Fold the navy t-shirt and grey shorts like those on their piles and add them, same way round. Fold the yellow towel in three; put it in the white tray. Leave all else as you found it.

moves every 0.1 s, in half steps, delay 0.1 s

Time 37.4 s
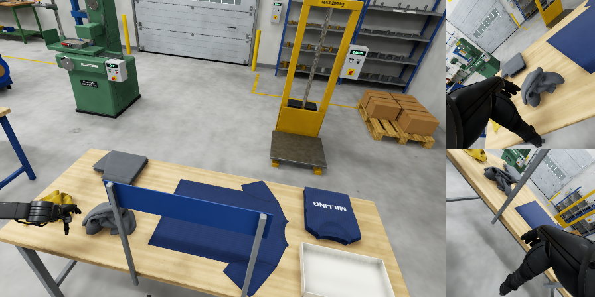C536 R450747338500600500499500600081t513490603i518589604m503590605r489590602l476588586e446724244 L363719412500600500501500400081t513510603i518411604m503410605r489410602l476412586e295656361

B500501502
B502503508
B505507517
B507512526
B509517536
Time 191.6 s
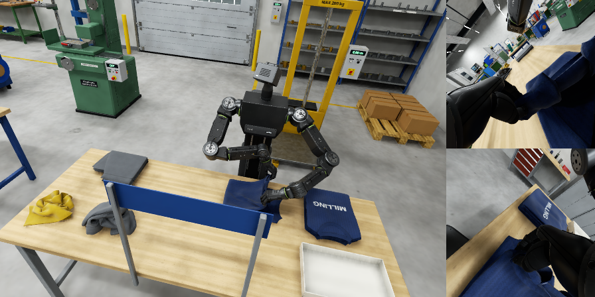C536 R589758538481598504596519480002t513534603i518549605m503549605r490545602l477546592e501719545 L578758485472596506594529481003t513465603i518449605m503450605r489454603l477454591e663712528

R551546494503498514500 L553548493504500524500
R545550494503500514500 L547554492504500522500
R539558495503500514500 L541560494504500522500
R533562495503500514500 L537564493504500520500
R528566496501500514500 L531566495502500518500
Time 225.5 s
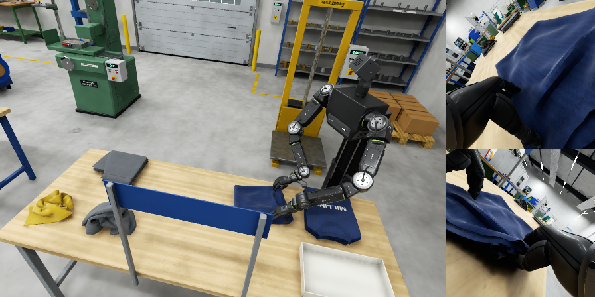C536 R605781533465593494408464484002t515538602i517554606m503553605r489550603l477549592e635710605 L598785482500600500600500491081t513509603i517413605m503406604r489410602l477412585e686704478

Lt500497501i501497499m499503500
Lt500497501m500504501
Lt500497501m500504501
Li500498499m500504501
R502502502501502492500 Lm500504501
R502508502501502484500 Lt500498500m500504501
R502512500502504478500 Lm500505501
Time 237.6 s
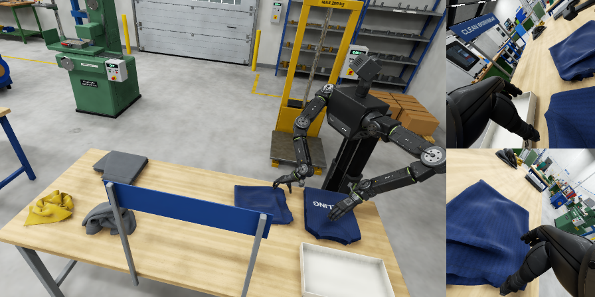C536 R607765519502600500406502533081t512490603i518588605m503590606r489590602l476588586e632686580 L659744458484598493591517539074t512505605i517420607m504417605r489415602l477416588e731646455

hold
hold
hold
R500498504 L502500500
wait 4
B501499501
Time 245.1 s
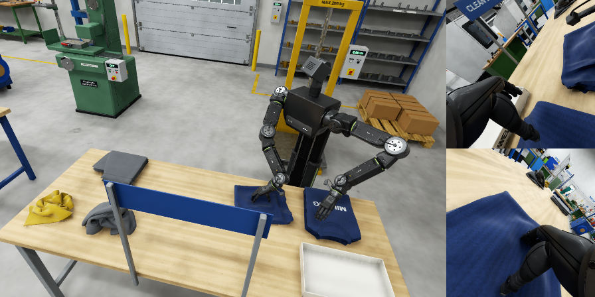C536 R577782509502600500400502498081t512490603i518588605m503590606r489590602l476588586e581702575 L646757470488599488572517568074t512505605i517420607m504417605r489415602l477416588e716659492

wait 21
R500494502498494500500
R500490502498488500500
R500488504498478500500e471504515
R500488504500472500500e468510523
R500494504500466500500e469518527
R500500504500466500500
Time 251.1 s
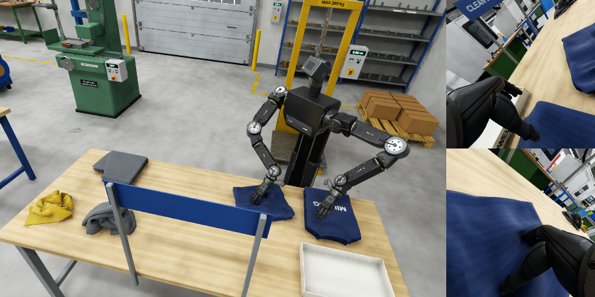C536 R578785515500600501428500431081t514490603i518590604m503592605r490590602l476588586e561705591 L647757470488599488572517568074t512505605i517420607m504417605r489415602l477416588e716659492

R504506522502470496500t497500499m502493501
R506506523502470496500t498501500
R506506525502470496500t498502501
R506506525502470498500t498503501m501493501
R506506525502470498500t498503501
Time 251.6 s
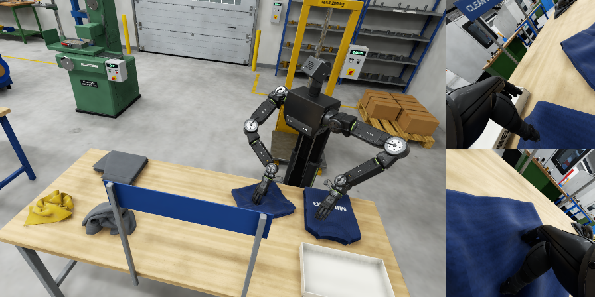C536 R579785518500600501442501418081t513491603i518589604m504591605r490590602l476588586e556704594 L646757470488599488572517568074t512505605i517420607m504417605r489415602l477416588e716659492

R506506527502470498500t498503500
R506506527502470498500i501498501
R506506529502470498500m501494502
R506506529502470498500t498499500
R505506531502470498500
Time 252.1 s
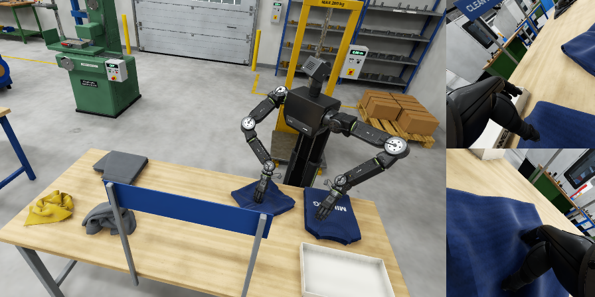C536 R580785522500600501459501409081t513495604i518589604m504590605r490590602l476588586e552702598 L646757470488599488572517568074t512505605i517420607m504417605r489415602l477416588e716659492

R507506531502470498500m500493501
R507506533502470498500t499500499
R507506533502470498500i500499500
R507506535502470498500
R507506535502470498500t500499500
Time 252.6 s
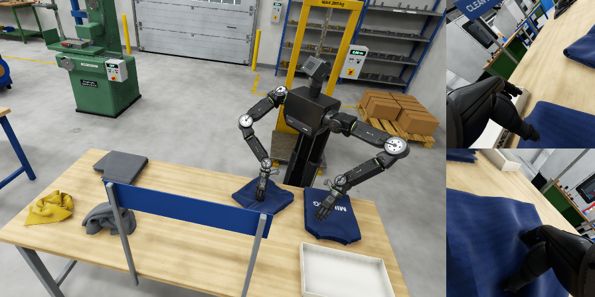C536 R581785527499600501478501402081t513495603i518587605m503589605r490590602l476588586e548700602 L646757470488599488572517568074t512505605i517420607m504417605r489415602l477416588e716659492

R507506535502470498500
R507506537502472498500i500502499m501495501
R507506537504472498500i500503499m501496501
R507506537504472498500
R507506533504474498500i500503499
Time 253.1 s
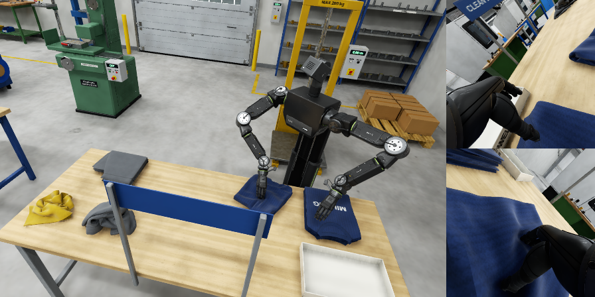C536 R582785533499600501497501400081t513494603i517588605m503589605r490590602l476588586e545697605 L646757470488599488572517568074t512505605i517420607m504417605r489415602l477416588e716659492

R506506529502478498500
R504506522502484498500
R503506516i501501500m501496502
hold
Ri501500500
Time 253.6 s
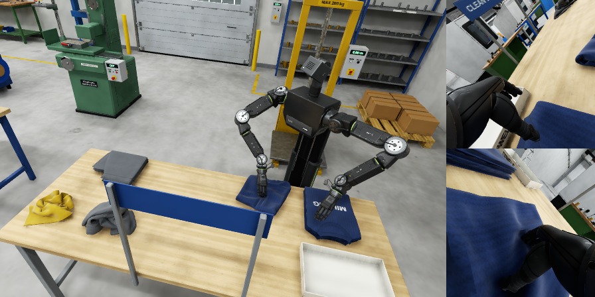C536 R582785536500600501508501400081t513495604i517590604m503590605r490590602l476588586e543695607 L646757470488599488572517568074t512505605i517420607m504417605r489415602l477416588e716659492

hold
Rm502494501
Ri501500500
hold
Rm502494501
hold
Ri500500499
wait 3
Ri499502499
hold
Ri500503499
hold
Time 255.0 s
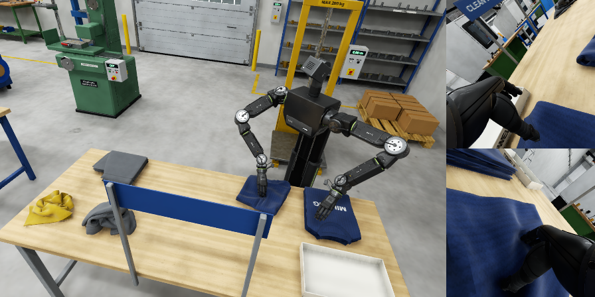C536 R583785536500600501509501400081t513495603i517588605m504589605r490590602l476588586e543695607 L646757470488599488572517568074t512505605i517420607m504417605r489415602l477416588e716659492

hold
R501506506i500502499
Ri500501499m501495500
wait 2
Ri500502499m501496501
hold
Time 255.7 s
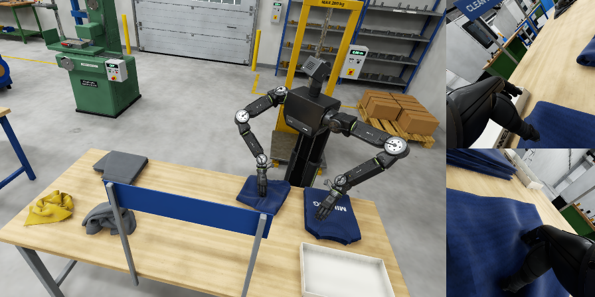C536 R583785537500600501509501400081t513494604i518589604m504589605r490590602l476588586e543695607 L646757470488599488572517568074t512505605i517420607m504417605r489415602l477416588e716659492

hold
Rt500499500
Ri501503498m501496502
Rm501497502
Ri501504498
hold
Ri500504498
Ri500504498
hold
Ri501504498
Ri501504498
Ri501504498
Ri500505498
hold
R501506506502498500500
R501506506502496500500i500497501
R501506506502492500500i500495502m501496500
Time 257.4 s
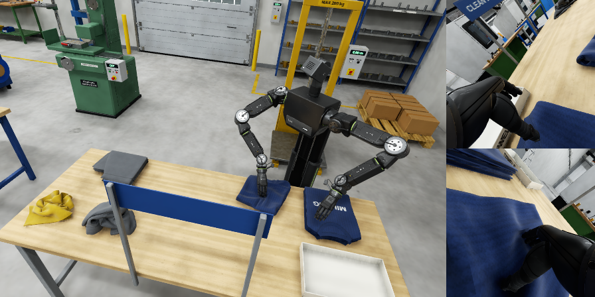C536 R583785537500600501509501400081t513495604i518594602m503590606r490590602l476588586e543695607 L646757470488599488572517568074t512505605i517420607m504417605r489415602l477416588e716659492

R501506506504488500500
R501506506504484498500
R501506506504480498500i500498501m501497501
R501506508502478498500i500498501
R501506508502476500500
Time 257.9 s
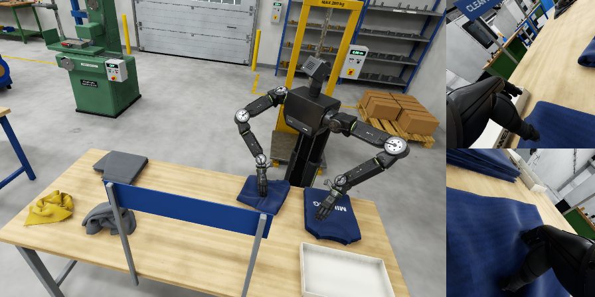C536 R583785537500600501517501402081t514494604i518590604m503589605r490590602l476588586e543693605 L646757470488599488572517568074t512505605i517420607m504417605r489415602l477416588e716659492

R501506508504476500500i500498501
R501506508504476500500t498500500i500498501
R501506506504478498500
R503506506504480498500t497500500m502498502
Rm503499502
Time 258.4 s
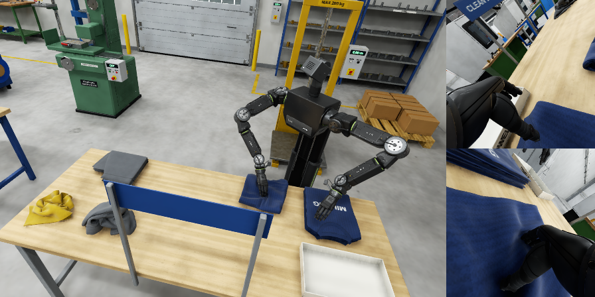C536 R583785537500600502532502405081t515494604i517589604m502588605r490590602l476588586e543689602 L646757470488599488572517568074t512505605i517420607m504417605r489415602l477416588e716659492

R503508506502490500500i501498501
R501508506m503499501
hold
Rm503500500
Rt497500499
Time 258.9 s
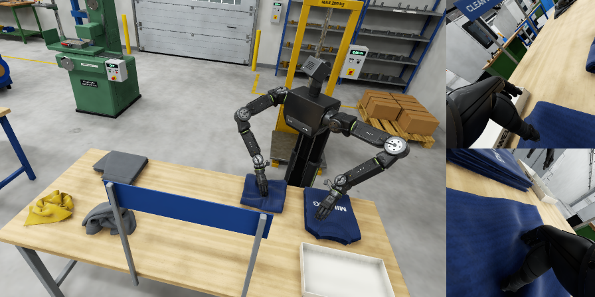C536 R583785538499600501536501407081t513494604i518589604m503589605r490590602l476588586e543688602 L646757470488599488572517568074t512505605i517420607m504417605r489415602l477416588e716659492

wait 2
R502494504t498500500
R504480504i500499500e496482496
R504460504
R502440502502500498500t500507503i500497501m500497500r500497500l500498501
R500424504502508500500t501505502i500497500m498496500r500495500l500497502
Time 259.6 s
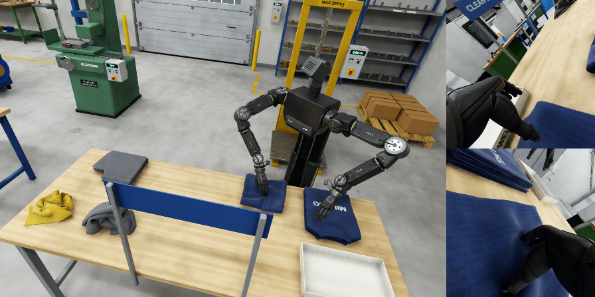C536 R583782538499600502537502407080t511494603i518585606m505589606r490590602l476588586e542684602 L646757469488599488572517568074t512505605i517420607m504417605r489415602l477416588e716659492

R495414508502516500500i500498500m498496500
R492412517504526500500i500499499m499496499r500496500
R488412527506532501500i500502499m500496500r500496500l500497502
R480414540508536501500i500503498m500497500
R474418550508536503500t500499500i500507498m500499500r500498500e476438544
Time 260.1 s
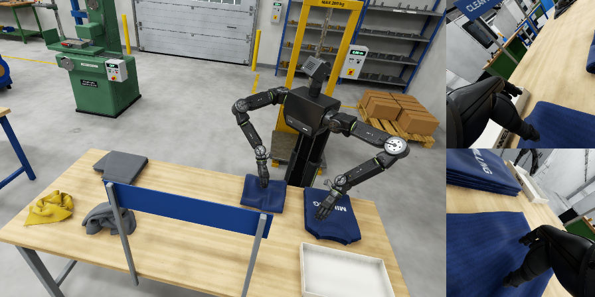C536 R581765540500600504523504403069t512499605i518579607m504582605r490582602l476583588e537673607 L646757470488599488572517568074t512505605i517420607m504417605r489415602l477416588e716659492

R471424558508534503500t500508501i500503499m500498500e475440552
R469434559508532503500t500500499i500506498m500499500
R473446554508526501500t500498499i500502499
R478460544506520501500i500503498
R485474531504512500500i500502499
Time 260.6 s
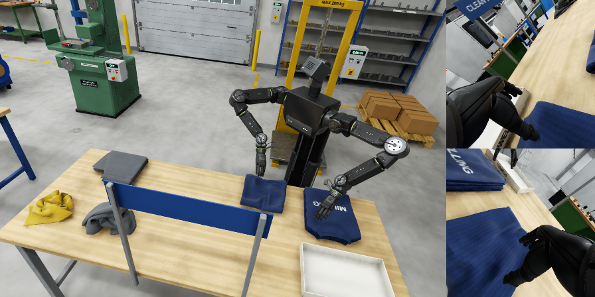C536 R576752550500600509502509400068t512499605i517580607m504580605r490581602l476582589e533664618 L646757470488599488572517568074t512505605i517420607m504417605r489415602l477416588e716659492

Ri500503498
Ri500503498
Rt500503500i500507498m500499500l500501499
Rt501512501i500502500m500497500
Rt500499500i501503498m500501500l500499500
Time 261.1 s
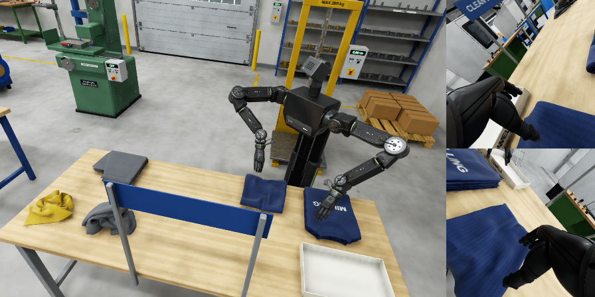C536 R575750553500599511498511401068t512500604i517581607m504580605r490581602l476582589e533663619 L646757470488599488572517568074t512505605i517420607m504417605r489415602l477416588e716659492

hold
Ri500499499m500502500
R502500502i500499500l501499501
hold
Rl501498501
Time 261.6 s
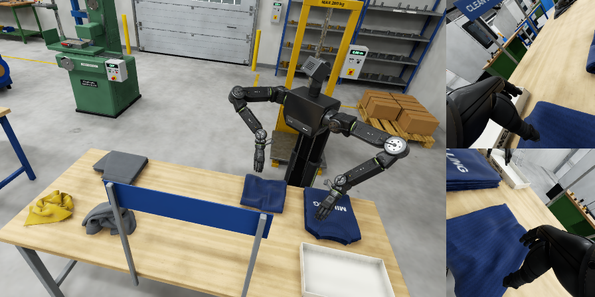C536 R575750553500599511498511401070t512498604i518581605m504581605r490581602l477582589e533663619 L646757470488599488572517568074t512505605i517420607m504417605r489415602l477416588e716659492

Rl500501500
Rl500501500
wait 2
B499498502
B495493509
B489484520
B483475531
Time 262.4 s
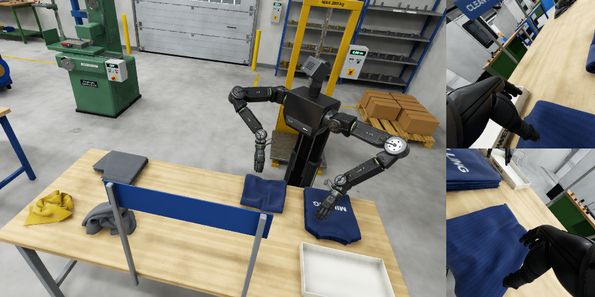C536 R575750553500599511500511401070t512498604i518581606m504581605r490581602l477581589e532663620 L648757471488599488570517569074t512505605i517420607m504416605r489415602l477416588e719659497

B477467541
B473460550
B469453558
B467447565
B464443570
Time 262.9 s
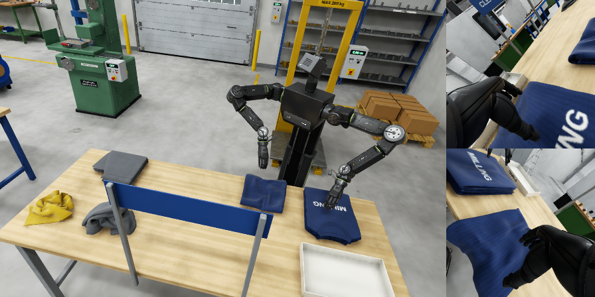C536 R583750565498599511516511402070t512498604i518581606m504581605r490581602l477581589e528663623 L669757496490599486558517580074t512505605i517420607m504417605r489415602l477416588e734659536

B463440573
R498500504 B462439575
B462439575
B462441573
B464444569
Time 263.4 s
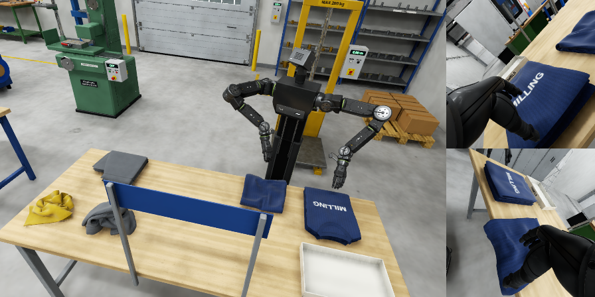C536 R590750584495599510542511410070t512498604i518581606m504581605r490581602l477581589e522663625 L691756540494599484535517592074t512505605i517420607m504417605r489415602l477416588e744659595

B467448564
B471454557
B474460549
B479468540
B484476530
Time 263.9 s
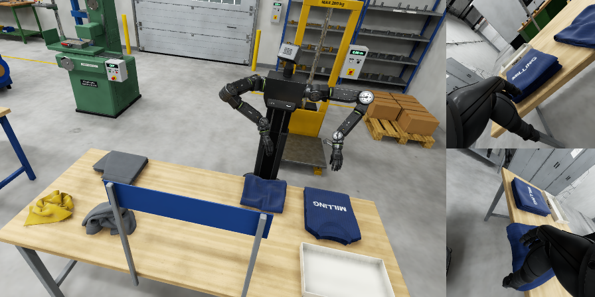C536 R592750599494599508559510420070t512498604i518581606m504581605r490581602l477581589e518663626 L699756577498599483515517597074t512505605i517420607m504417605r489415602l477416588e740659640

B490485519
hold
hold
hold
R498500500496502498500t501494500i500505500m500506500r500506500l500505498 L494500501498500500500t500506498i500491497m500494500r500495500l500496498 B500500501
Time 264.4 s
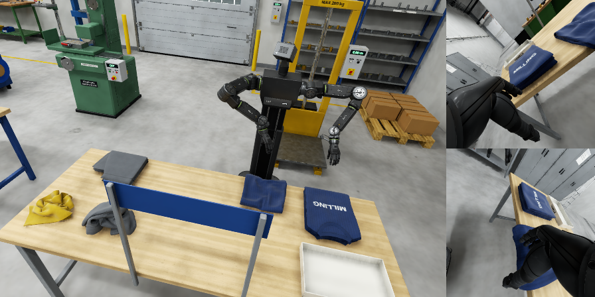C536 R592750602493599508563511423070t512498604i518581606m504581605r490581602l477581589e517663626 L700757585499599483511517598074t512505605i517420607m504417605r489415602l477416588e739659647

R492498505490506495500t501491499i500506500m500509500r500509500l499507496 L481496506494500501500
R485498507485510493500i500506499 L465496509488502501500t500505499r500496500
R482500504479514492500t500497499i500503499 L453496506486504503500
R480502500475518490500 L446500503482504502500
R480504500471520487500 L440500503480504502500
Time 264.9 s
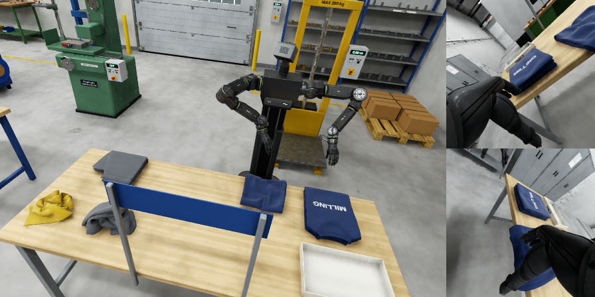C536 R590750602497600500559502419081t513490603i518588605m504590605r490590602l477585587e512669630 L696756586498597478511522597081t512511603i517415606m504411605r489410602l477413586e739664648

R478504500469522485500 L435500504478504504500
R478504502469522485500 L433498506478504504500
R478504504469522485500 L433500506478504504500
R478504502467522485500l500502499 L433500506478504504500
R480506502467522485500e480556542 L433500504478504504500
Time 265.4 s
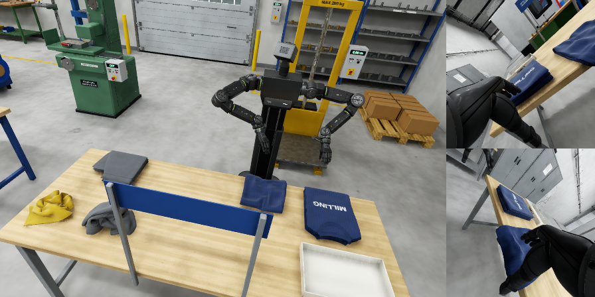C536 R587751601504598481546481413081t513490603i518589604m504590605r490590602l476586587e505682639 L683757586495593464513536592081t512511603i517415605m504411605r489410602l477413586e739677650

R480506502467522485500l500502499 L433500504478504504500
R482506502467522485500 L433500504478504504500
R482506502467522487500 L433502504478504504500
R482508502467522487500e494560542 L433502504478504504500
R482508502467522485500e498564548 L435502504478504504500
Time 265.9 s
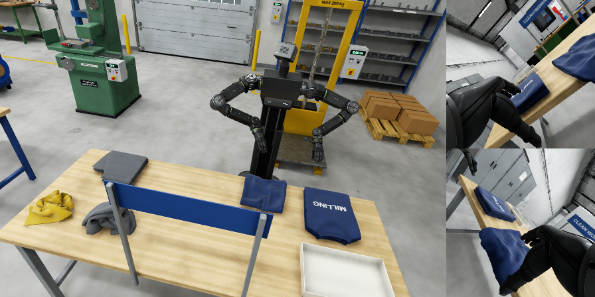C536 R583751600509591459530458414081t513489603i518589604m504590605r490590602l476588586e503692647 L670757586491587451514550586081t512511603i517415605m504411605r489410602l477413586e736692654

R482508500467522485500e499568554 L435500504478504504500
R482508500467520485500e503568556 L435500506476504504500
R484510501467520489500e509568555 L435502506476504504500
R486510503467520491500e514566551 L435502506472504504500
R486510503464520495500e520564548 L437502505469502505500
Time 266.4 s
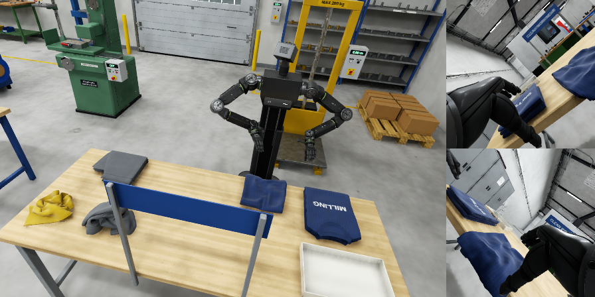C536 R580753599509579439514438422081t513489603i518589604m504590605r490590602l476588586e503705657 L658757586488578438515563576081t512511603i517415605m504411605r489410602l477413586e729707657

R486510503464520499500e524560544 L437504505467500507500
R488510501464518501500e528558543 L437506505465500507500
R488512501464518501500e531556541 L435506506465500509500
R488512501462518501500e535556539 L437506507463502507500
R490514501462518501500e539556540 L437504507465502507500
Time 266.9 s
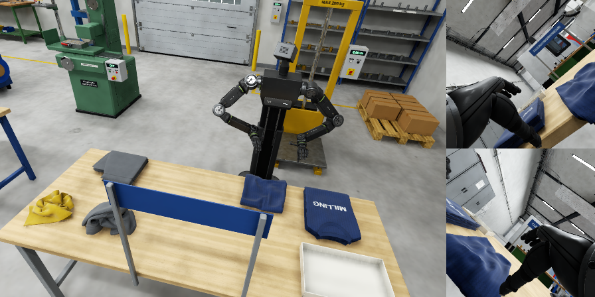C536 R577754599501562422504422438081t513489603i518589604m504590605r490590602l476588586e509716665 L646758586485562423512579560081t512511603i517415605m504411605r489410602l477413586e719720660

R490514501462518501500e544558546 L437504505465500507500
R490514501462518501500e549560555 L437506505465500507500
R490514501464518501500e555560561 L437506505463500507500
R490514501464520501500e561560564 L437506505463502507500
R490514501466518501500e565554560 L441506505465502507500e428542498
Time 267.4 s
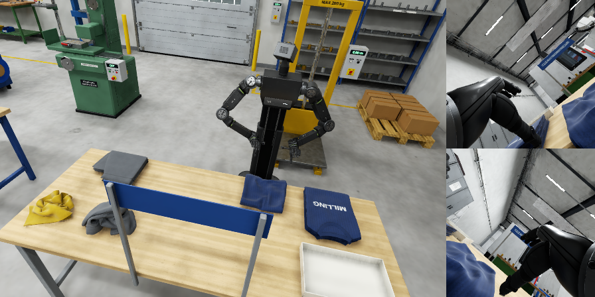C536 R575756598491540409498409460081t513489603i518589604m504590605r490590602l476588586e518728675 L633758586482540410508591540081t512511603i517415605m504411605r489410602l477413586e705731660

R492514501468516501500e566548554 L448504503469502507500e429538506
R494512501474514502500e558538543 L455504504475500506500e439532511
R496510502480510500500e549530532 L466502503482500504500e451524510
Re532518521 L478502504
R500502502494504499500
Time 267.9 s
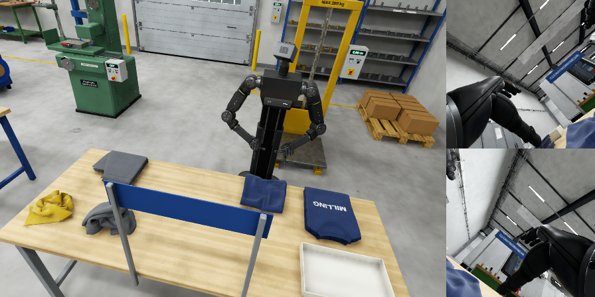C536 R573758597481523404496403478081t513489603i518589604m504590605r490590602l476588586e529735683 L624758587481522404505597522081t512511603i517415605m504411605r489410602l477413586e694737661

R500500502
hold
hold
hold
R500506502e498508500 L502506502e500508500
R500518502e498520500 L502518502e500520500
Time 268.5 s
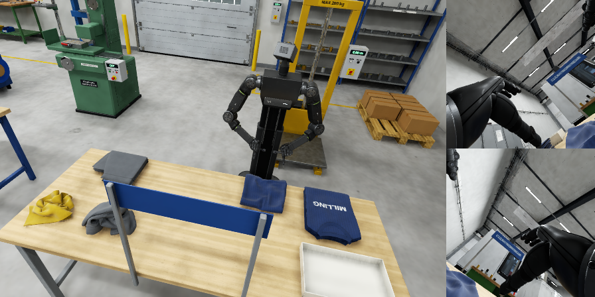C536 R573758597480521404496402479081t513489603i518589604m504590605r490590602l476588586e530736684 L623759587480521404504598521081t512511603i517415605m504411605r489410602l477413586e693737661

R500536502e500536500 L502536502e500538500
R502552502e502550498 L500552500e498550500
R502568502e506558499 L500568500e494558497
R502566502e504560498 L500566502e494560497
R500562502e502560498 L500562502e496560500
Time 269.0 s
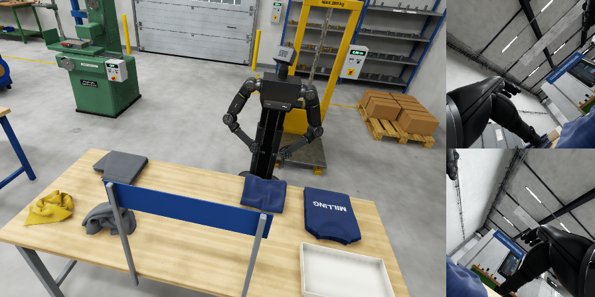C536 R573767597480521404496402479081t513489603i518589604m504590605r490590602l476588586e530745684 L623767587480521404504598521081t512511603i517415605m504411605r489410602l477413586e693746661

R500558502e500558500 L500558502e500558500
R500556502e498558500 L500556502e500558500
R500558502e500558500 L500558502e500558500
R500558502e500558500 L502556502e500558500
R500558502e500558500 L502556502e500558500
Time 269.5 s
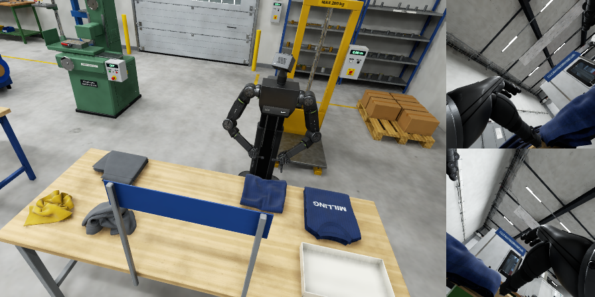C536 R573779597480521404496402479081t513489603i518589604m504590605r490590602l476588586e530756684 L623779587480521404504598521081t512511603i517415605m504411605r489410602l477413586e692757661

R500556502e500558500 L502556502e500558500
R500554502e500558500 L500556502e500558500
R500550502e498556502 L500552502e502558500
R500542502e494554503 L500542502e506554501
Re494538501 L500526502e506538501
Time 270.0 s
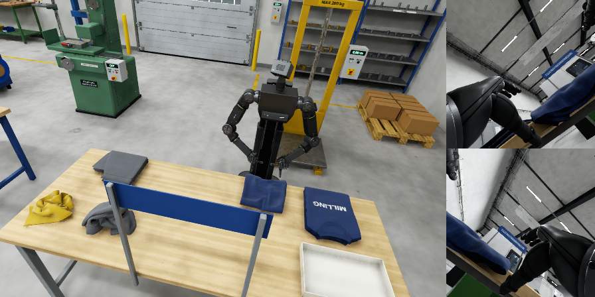C536 R573790597480521404496402479081t513489603i518589604m504590605r490590602l476588586e530767684 L623790587480521404504598521081t512511603i517415605m504411605r489410602l477413586e693768661

Le504522500
hold
R502502502
hold
hold
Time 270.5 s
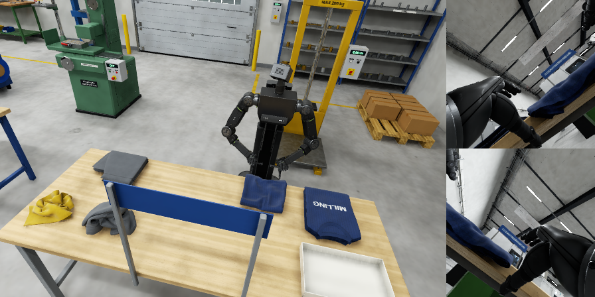C536 R573792597480521404496402479081t513489603i518589604m504590605r490590602l476588586e530769684 L623792587480521404504598521081t512511603i517415605m504411605r489410602l477413586e693771661

hold
R497500492 L501500492
R494500479e506502499 L502500480e490502499
R487500463e512504497 L501500462498500500500e482506496
R484500450e518508496 L501500448e479506488
R481500440e525510492 L497498438
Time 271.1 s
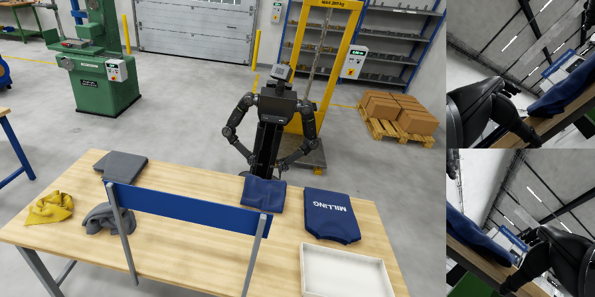C536 R572792594480521404496402479081t513489603i518589604m504590605r490590602l476588586e531770683 L623793583480521404504598520081t512511603i517415605m504411605r489410602l477413586e691772660

R482500430500498502500e531512487 L496498429
R480500426e528508474 L495498423
R481498424 L493498421
R482498426500500500500 L491498425
R486498433 L488498431
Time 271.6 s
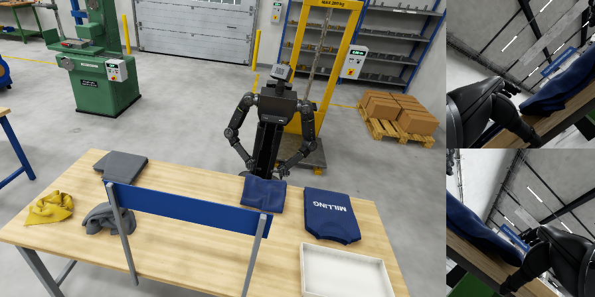C536 R568792580480520404497402480081t513489603i518589604m504590605r490590602l476588586e536771678 L622792569480520404504598520081t512511603i517415605m504411605r489410602l477413586e686772652

R489498445 L487498445
R492498457 L490498459
L494498475
R497498488 L497498488
hold
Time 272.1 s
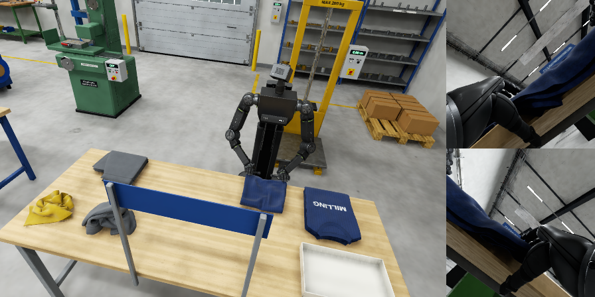C536 R566792570480521404496402480081t513489603i518589604m504590605r490590602l476588586e538771672 L620793559480520404504598520081t512511603i517415605m504411605r489410602l477413586e682771646

hold
hold
R502496502t500503501i500498501m500497500r500497500l500498501 L500496504t500497501i500498500m500502500r500503500l500501501
R502492502t500505501 L500494504t500495501i501500500r500505500l500503502
R502490504i500496501m500495500r500496500l500497502 L499492506500502500500t500498501m500502500r500502500l500501501
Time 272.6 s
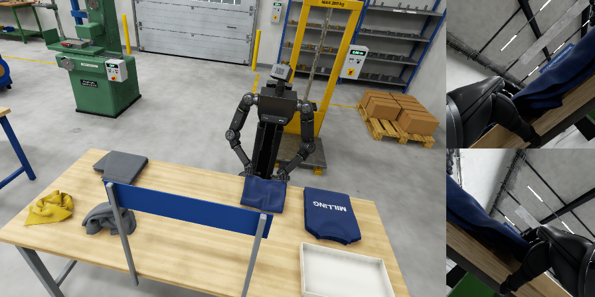C536 R566792570480521404496402479081t513492604i518587605m504587605r490588602l477586587e538771672 L620792559480521404504598520081t512508604i518414605m504412605r489413602l477414587e682771646

R502488504t500508502i500498501m500499500r500495500l500496502 L500490504t500495500i500505500m500505500r500505500l500503502
R502488504t500503500i500499500m500498500r500499500l500501500 L502488504t500496500m500505500l500503502
R500488504t500505500i500496500m500495500r500496500l500498501 L502488504t500494500i500504499m500505500r500505500l500504502
R499488506r500496500l500499500 L502488504t500497500i500501500m500501500r500504500l500504502
R499488506t500504500i500496500m500495500l500497502 L502488504t500492501i500503501m500503500r500505500l500504502
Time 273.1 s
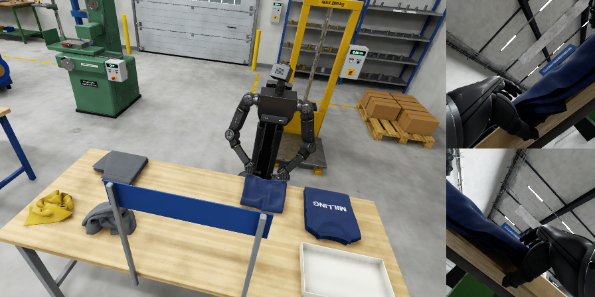C536 R566790570480521404496402479069t513500605i518581606m504581605r490582602l476583588e537771673 L620790559480521404504598520069t512501604i518420605m504418605r489420602l477419590e684771647

R501488506i500496500m500495500r500496500l500495502 L502488504t500497500i500504500r500502500l500502501
R502488504t500504500i500496500m500495500r500496500l500493503 L502488504t500495500m500505500r500505500l500504502
R502488504t500504500i500496500m500495500r500496500 L499488506i500503500m500505500
R502488504i500496500m500496500r500496500 L499488506i500503500m500505500
Rt500501500i500500499m500499500r500494500l501497501 Lt500498500i500502500m500501500r500504500l500504500
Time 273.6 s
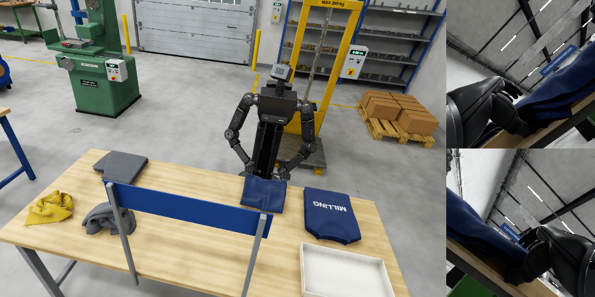C536 R566788571480521404496402479057t513505605i518575606m504574605r490576602l476576591e536771674 L620788560480521404505598520058t512495605i518425606m504424605r489426602l477424591e685771648

Rt500509500i500496500m500498500r500494500l500496500 Lt501490500i500506500m500502500r500504500l500504500
Rt500502500i500499500m500499500r500498500l500499500 Lt500497500i500501500r500502500l500501500
Rt500508500i500494501m500496500r500496500l500496500 Li500502500m500503500r500501500
Rt500499500i500498500m500498500r499500500l501500500 Lm499504500
Rt500504500i500498500r500497500l500496500 L502498502t500499500i500502500m499502500r500503500l500503500
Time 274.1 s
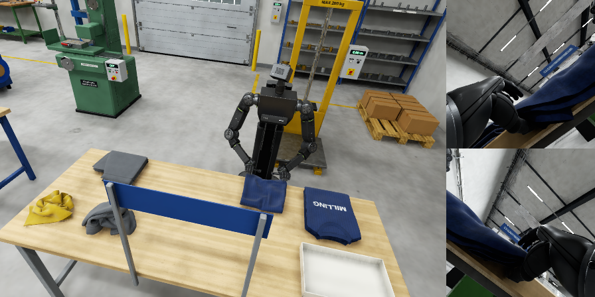C536 R566788571480521404496402479047t513511605i518570606m504571605r490569602l477571592e536771674 L620788560480521404505598520050t513491605i518429605m504428605r489429602l477427592e685771648

R500498504t500511498i500494499m500497499r500496500l500496500 L502498504t500499500i500501500r500504500l500505500
Rt500499500i500500499m499500500r500498500l500498500 Lt500493500i500503500m500501500r500504500l500505500
Rt500496500i500499500m500498500l500501500 Lt500498500i500502500m500502500r500501500l500501500
Rr500501500l500502500 Lt500496500i500503500r500503500l500502500
Rm500498500 Lt500502500i500501500m500503500r500499500l500498500
